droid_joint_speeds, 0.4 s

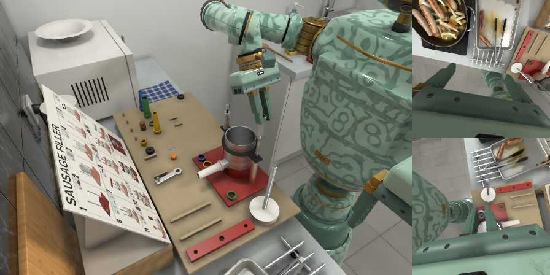R joints 106 42 -82 119 -92 84 -38, 370 -52 327, -1 50 -87, 100 3 1, 17. L joints 137 46 -115 81 163 -128 77, 477 324 412, 0 0 -100, 0 -100 0, 110. Torso joints 415. Base. Camera 741 336 730, -35 -65 -67, -88 48 -1

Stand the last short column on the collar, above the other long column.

[-0.05, 0.01, -0.03, 0.03, -0.04, -0.05, 0.02, 1.00, 0.00, 0.00, 0.00, 0.00, 0.00, 0.00, 0.00, 0.00, 0.000, 0.000, 0.000, 0.000]
